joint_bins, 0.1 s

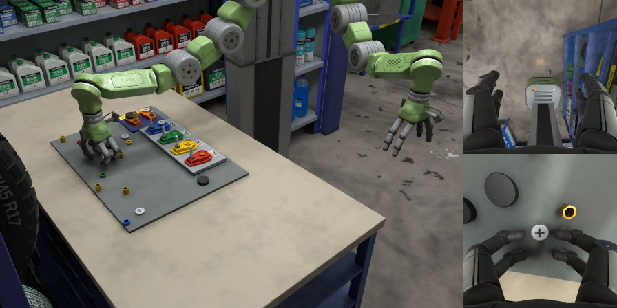R joints 89 34 20 45 139 120 28, 93 -758 12, 0 -1 -100, 92 38 0, 38, tips 19 -27 131, 18 27 131, -18 27 130, -18 -27 131. L joints -15 33 17 63 121 147 -134, 601 57 76, 0 0 -100, 0 -100 0, 126, tips 18 74 147, 18 -74 147, -18 -74 147, -18 74 147. Torso joints 745. Base. Camera 1335 -1005 826, -72 42 -55, 51 86 -1

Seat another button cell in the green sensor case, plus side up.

128 129 127 127 129 127 128 60 128 130 128 128 126 128 128 126 128 128 130 128 128 128 128 128 128 128 128 255 128 128 128 128 128 128 128 128 128 128 128 128 128 128 128 128
